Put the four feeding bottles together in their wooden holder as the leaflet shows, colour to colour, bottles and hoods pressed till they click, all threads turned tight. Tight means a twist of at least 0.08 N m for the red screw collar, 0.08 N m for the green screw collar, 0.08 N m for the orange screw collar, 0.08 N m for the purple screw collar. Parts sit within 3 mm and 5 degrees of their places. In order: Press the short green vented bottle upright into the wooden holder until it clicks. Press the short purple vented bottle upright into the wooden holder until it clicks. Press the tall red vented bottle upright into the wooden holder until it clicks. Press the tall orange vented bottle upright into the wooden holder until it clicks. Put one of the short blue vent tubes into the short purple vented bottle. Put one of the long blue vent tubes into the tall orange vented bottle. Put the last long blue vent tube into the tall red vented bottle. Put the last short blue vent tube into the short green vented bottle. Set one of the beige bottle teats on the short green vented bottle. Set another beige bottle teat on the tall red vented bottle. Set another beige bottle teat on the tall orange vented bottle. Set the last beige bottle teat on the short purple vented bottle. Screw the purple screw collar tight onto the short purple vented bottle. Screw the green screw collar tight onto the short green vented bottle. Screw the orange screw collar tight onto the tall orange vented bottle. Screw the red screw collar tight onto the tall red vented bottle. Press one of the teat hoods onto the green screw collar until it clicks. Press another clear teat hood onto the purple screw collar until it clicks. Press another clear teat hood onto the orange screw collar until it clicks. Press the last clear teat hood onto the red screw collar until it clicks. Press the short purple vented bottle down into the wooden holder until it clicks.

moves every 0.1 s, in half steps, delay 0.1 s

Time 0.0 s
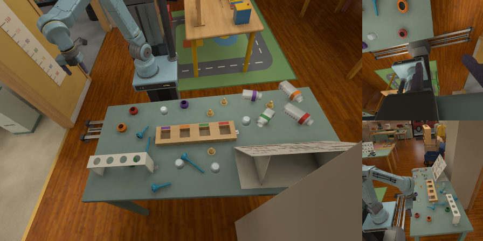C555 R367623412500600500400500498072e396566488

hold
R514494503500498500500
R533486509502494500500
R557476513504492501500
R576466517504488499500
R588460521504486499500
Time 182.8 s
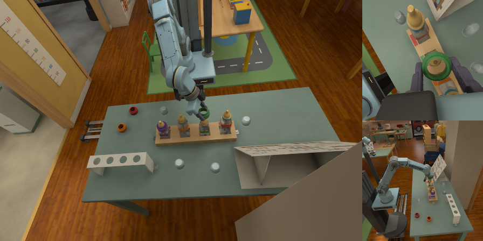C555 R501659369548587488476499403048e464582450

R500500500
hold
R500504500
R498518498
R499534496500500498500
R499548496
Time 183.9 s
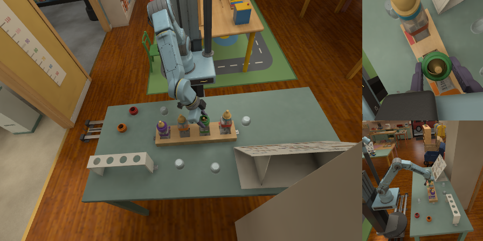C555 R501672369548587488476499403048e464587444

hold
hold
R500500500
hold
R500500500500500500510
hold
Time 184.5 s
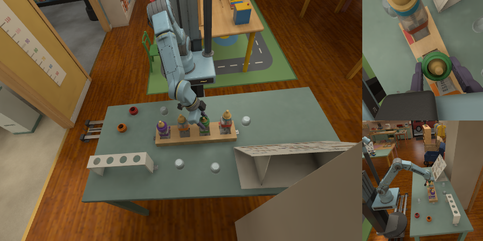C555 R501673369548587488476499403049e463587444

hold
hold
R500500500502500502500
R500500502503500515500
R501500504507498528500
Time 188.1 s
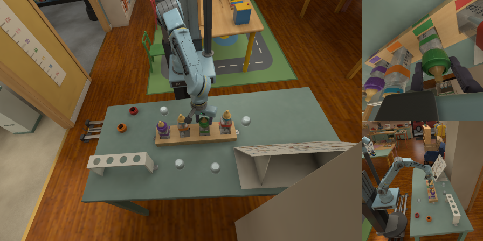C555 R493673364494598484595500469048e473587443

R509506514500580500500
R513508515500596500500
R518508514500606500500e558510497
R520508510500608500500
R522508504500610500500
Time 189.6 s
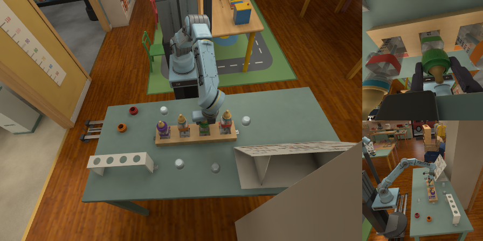C555 R505674363502599517401500512048e499602432

R490508478500608500500
R485508481500610500500
R483508484500608500500
R480508488500608498500
R477508491500608500500
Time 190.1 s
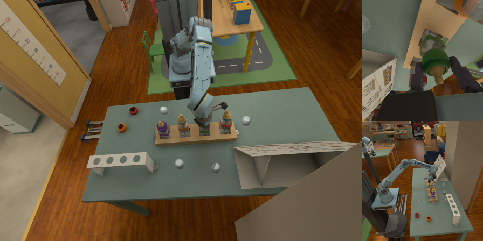C555 R502674358515599507459500591048e502603433

R476508497500608500500
R477508502500612500500e546498523
R478508506500608500500e555504523
R480508510500608500500e559510524
R483508515500608500500
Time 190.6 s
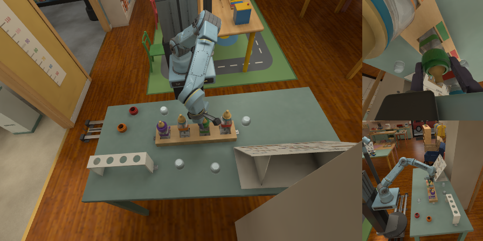C555 R497674358515598492549500587048e511602438

R486508518500610502500
R490508520502610502500
R494508521502608500500
R500508522500610500500
R504506523500608502500
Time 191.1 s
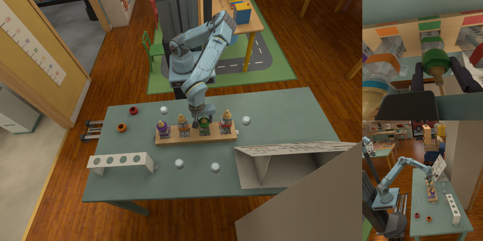C555 R493674363500599483600499493048e532612444

R507506518502592502500
R507506514502572500500
R505506507500544500500
hold
R500506500
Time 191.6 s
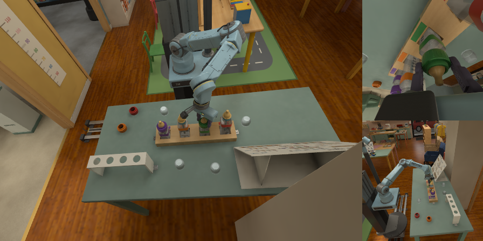C555 R495674367488598487575500433048e540621445

hold
R500506500500500500510
hold
hold
hold
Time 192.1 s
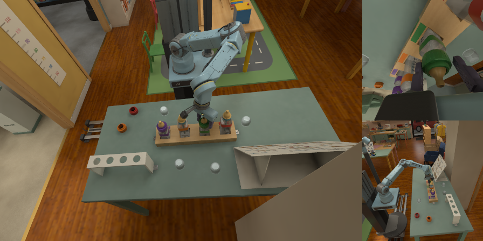C555 R495675367489599487575500433058e540622445

R500500500500498500500
R495498497500476500500
R489498492500446500500
R489498486500420500500
R492498478500402500500e445448489
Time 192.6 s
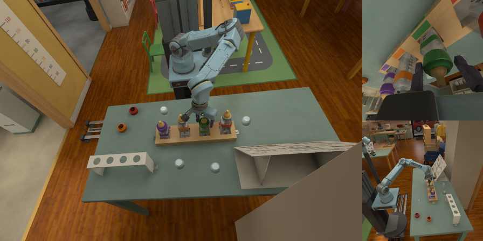C555 R493675365494599484594500466058e535615445

R497498475500392500500e436450485
R503500474500392500500
R509498475500390500500
R512498478500390500500
R516498481498388500500
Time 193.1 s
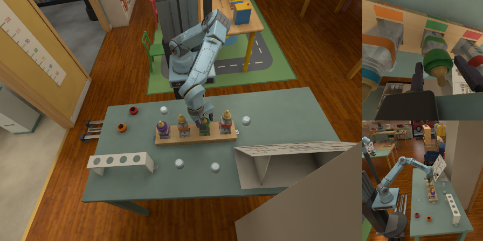C555 R494675358511599487576500565058e516603440

R520500483500392500500
R525500489500388500500
R526500493500390500500e462508474
R527498499500388500500e470510478
R527500505500388500500e475510481
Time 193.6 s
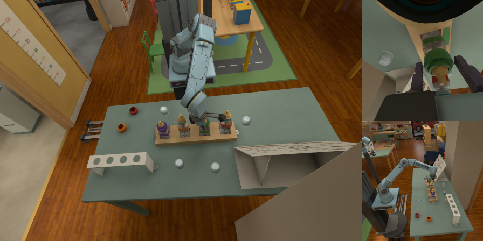C555 R501674356517599503482500598058e503604433

R524500513500390500500
R523500517500392500500
R518500520500392500500
R513500525500390500500
R507500528500390500500
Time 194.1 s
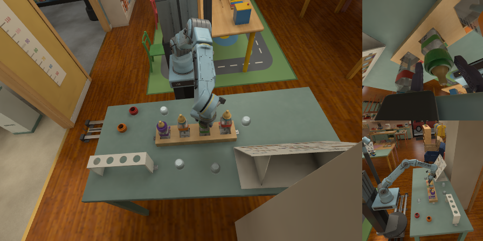C555 R506674361506599516406500533058e499603432

R501502527500392500500
R495500526500392500500
R491500527500390500500
R487500524500390500500e493468527
R482500521500390500500
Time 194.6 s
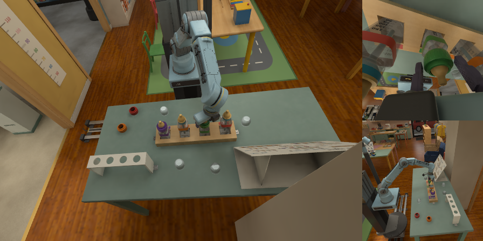C555 R505674367490598514418500443058e497598435

R477500514500390500500
R474498509498392500500
R473500505498392500500
R474500499500392500500
R473500493500390500500
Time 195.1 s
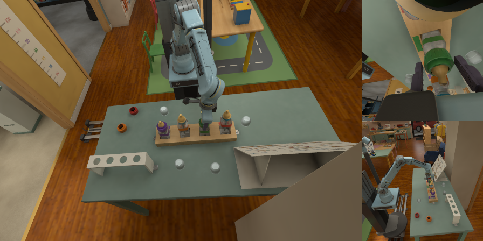C555 R497674370483598497520500402058e487588443

R476500487498392500500
R479500484498394500500
R483500480500398500500
R492500480500410500500
R500500482500426500500
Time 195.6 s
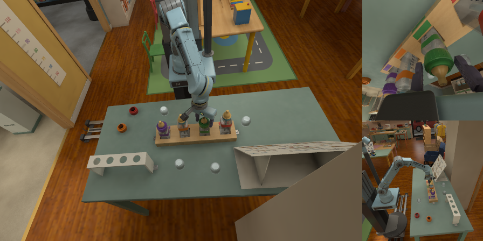C555 R492674366492598485589501454058e476586443

R502500488500454500500
R501500494500482500500
hold
R500500500500500500500
R500500500500500500487
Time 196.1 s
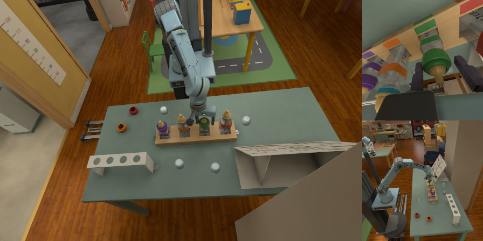C555 R492674363496598483598501482058e471588442

hold
hold
R500502500500500500493
R500502502500502500500
R501504504500520500500
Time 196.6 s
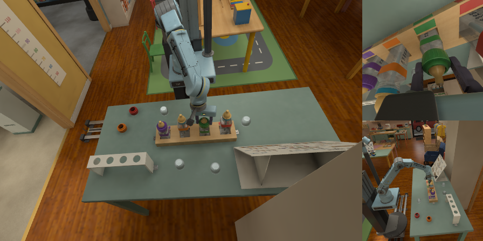C555 R493674363496598483598501482049e471588442

R502506511500546500500
R505508515500572500500
R509508516500590500500
R515508517500604500500
R518508514500606498500
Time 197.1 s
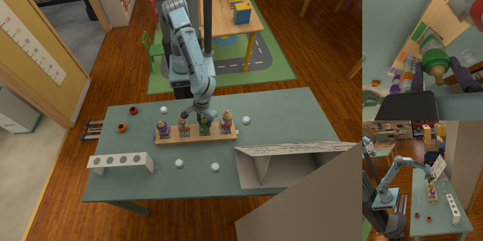C555 R495674367486598489564500423049e481587443

R520508510500610498500e555518490
R523508507500610500500
R522508500500608500500
R523508496500608498500
R522508490500610498500
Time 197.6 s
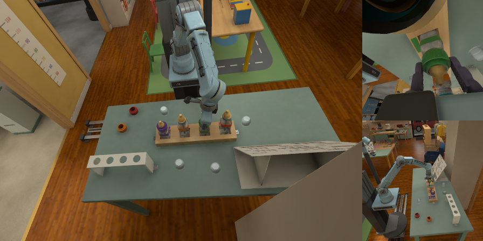C555 R501674369483598506467500406049e493593440

R519508487500608500500
R516508483500606500500
R512508480500608498500
R509508477500608500500
R505508476500610500500
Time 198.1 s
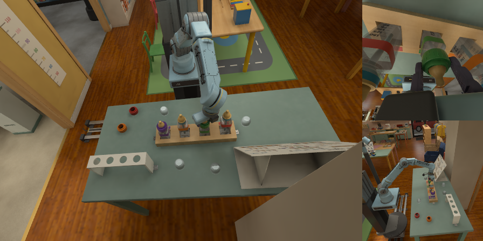C555 R505675365496598517402499479049e498601434

R499508475500610498500
R494508476500606500500
R490508478500608500500
R486508479500610498500e514506501
R483508484500608500500
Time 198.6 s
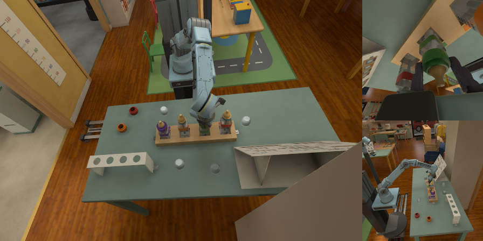C555 R504675359511598513425500566049e499604432

R480508488500606500500
R477508491500608500500
R476508495500608500500
R475508501500606500500
R476508506500610500500
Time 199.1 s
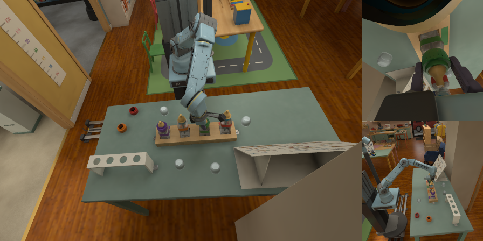C555 R499675357517599498515500599049e505603435

R478508510500610500500e559508524
R481508515500608500500e565518523
R484508517500608500500
R488508520502608500500
R492508519502596500500
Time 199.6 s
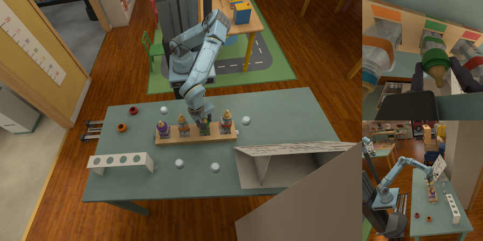C555 R494675361505598483596500528049e524607442

R497508518502580500500
R500506510500554500504
hold
R500504502502510500500
hold
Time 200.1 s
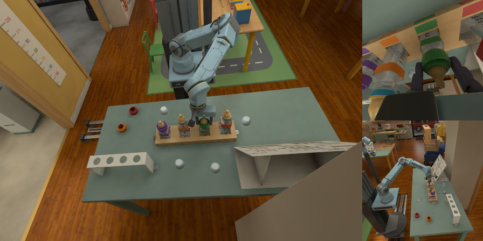C555 R494675363498598483600500490049e531611444

hold
hold
R500504502500506500510
hold
hold
hold
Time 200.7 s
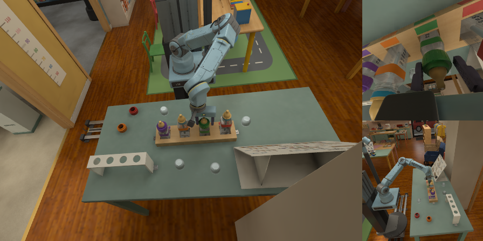C555 R494676364498598483599500488059e531612444

R500500500500500500500
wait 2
R497476504
R489454512502492500500
R472448537503466505500
R452456558504440509500
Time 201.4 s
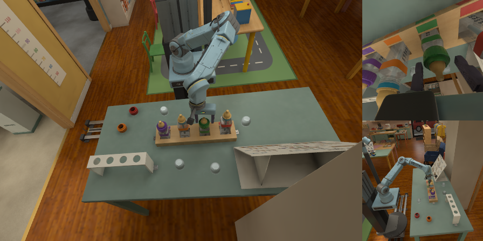C555 R492669366498599483600501494059e528605448

R429472561506430511500
R409494549506426511500
R399510535506426509500
R396516530506426509500
R395522526506424509500
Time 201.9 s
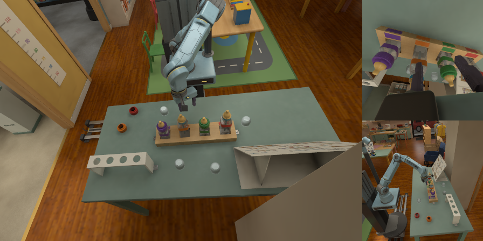C555 R472665378499599487585508552059e513590452

R398524521507426507500
R395528514507426507500
R396530512507426507500e420502470
R398532509505424507500e421508468
R397534506505424505500
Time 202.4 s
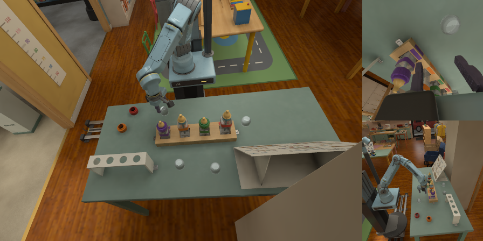C555 R443673384499600492529508595059e488586446

R395534504505426505500
R398534498505426505500
R397538494505424503500
R400538489505424503500
R403538483504426503500
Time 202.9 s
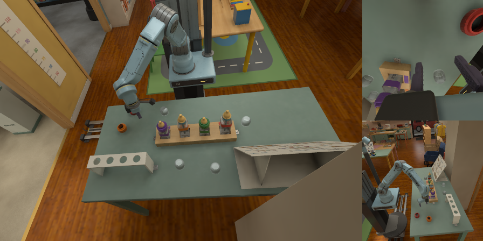C555 R414682384500600497458503591059e463592438

R411538476504430501500
R428534474504440501500
R451526472502456500500
R477512481500476500500
hold
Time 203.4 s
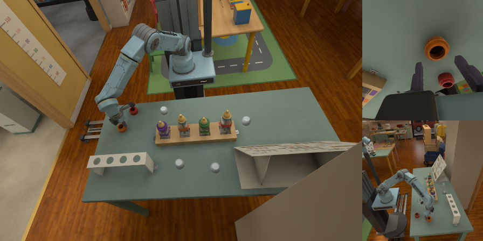C555 R391692377500600501413500549059e441606431

hold
hold
R500518502
R499532504500502502500
R498536502
